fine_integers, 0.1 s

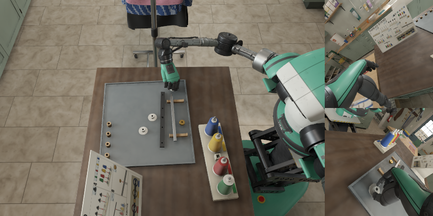R 547 -319 31, 1 1 -100, -19 98 1, 10, tips 15 28 124, 15 62 125, 7 44 71, -10 40 64, -21 39 57. L 416 502 294, 0 0 -100, -100 0 0, 96, tips 15 12 123, 21 -106 124, 4 -106 125, -13 -107 122, -28 -104 102. Base. Camera 730 469 1109, -9 -53 -84, -98 18 -1
54690,-31907,3085,-2972,31159,112,1001,1513,2805,12448,1541,6241,12514,651,4372,7149,-1014,4012,6355,-2143,3931,5709,41608,50236,29424,-22184,22200,45,9600,1505,1202,12308,2109,-10567,12423,398,-10620,12530,-1254,-10690,12154,-2814,-10439,10221,0,0,0

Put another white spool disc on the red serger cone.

54445,-30553,6077,-2977,31157,108,0,1590,3562,12253,1644,5563,12300,651,4374,6853,-1016,4017,6168,-2041,3980,5553,41585,50272,29441,-22181,22200,33,9600,1505,1202,12308,2109,-10567,12423,398,-10620,12530,-1254,-10691,12154,-2814,-10439,10221,1,-2,0
